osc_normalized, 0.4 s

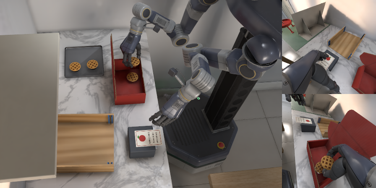R 439 -122 141, -12 17 -98, 83 56 0, 45, tips 15 17 124, 24 77 125, 7 77 125, -10 41 59, -21 40 54. L 430 193 216, 20 -50 -84, -70 -68 23, 96, tips 15 12 123, 21 -106 124, 4 -106 125, -13 -107 122, -28 -104 102. Base. Camera 758 767 1321, -21 -50 -84, -95 30 6

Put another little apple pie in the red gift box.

[0.087, 0.446, -0.050, -0.014, -0.001, 0.389, 0.39, 0.000, 0.000, 0.000, 0.000, 0.000, 0.000, 0.000, 0.000, 0.000, 0.000, 0.000, 0.000, 0.000, 0.000, 0.000, 0.000, 0.002, -0.001, 0.000, 0.000, 0.000, -1.00, 0.000, 0.000, 0.000, 0.000, 0.000, 0.000, 0.000, 0.000, 0.000, 0.000, 0.000, 0.000, 0.000, 0.000, 0.000, 0.000, 0.000, 0.000]
